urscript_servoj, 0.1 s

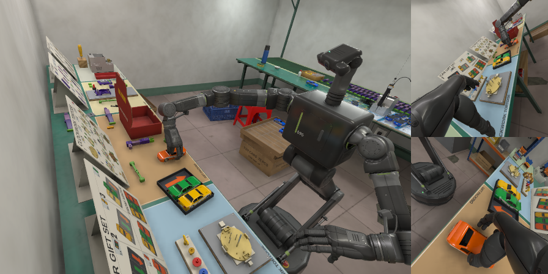R joints 86 41 -87 44 111 -85 -94, 572 -371 37, 1 -22 -97, -8 97 -22, 68, tips 15 6 124, 23 89 126, 6 88 125, -10 40 66, -21 39 60. L joints 23 46 15 106 90 -84 -35, 460 333 161, 23 -29 -93, -60 71 -37, 96, tips 15 12 123, 21 -106 124, 4 -106 125, -13 -107 122, -28 -104 102. Torso joints 246. Base. Camera 963 428 720, -49 -68 -54, -85 51 12
servoj([1.5033, 0.7163, -1.5147, 0.7676, 1.9457, -1.4873, -1.6367]) # right
rq_move(75) # right
set_thumb([0.015, 0.006, 0.124]) # right
set_index([0.023, 0.089, 0.126]) # right
set_middle([0.006, 0.088, 0.125]) # right
set_ring([-0.010, 0.040, 0.066]) # right
set_little([-0.021, 0.039, 0.060]) # right
servoj([0.4025, 0.8093, 0.2702, 1.8452, 1.5634, -1.4724, -0.6071]) # left
rq_move(0) # left
set_thumb([0.015, 0.012, 0.123]) # left
set_index([0.021, -0.106, 0.124]) # left
set_middle([0.004, -0.106, 0.125]) # left
set_ring([-0.013, -0.107, 0.122]) # left
set_little([-0.028, -0.104, 0.102]) # left
set_torso([0.246])
set_base([0.000, 0.000, 0.0000])

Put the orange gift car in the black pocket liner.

servoj([1.5000, 0.7252, -1.5120, 0.7846, 1.9430, -1.4732, -1.6342]) # right
rq_move(98) # right
set_thumb([0.015, 0.010, 0.124]) # right
set_index([0.023, 0.086, 0.126]) # right
set_middle([0.006, 0.083, 0.125]) # right
set_little([-0.021, 0.039, 0.059]) # right
set_base([0.000, 0.000, -0.0001])
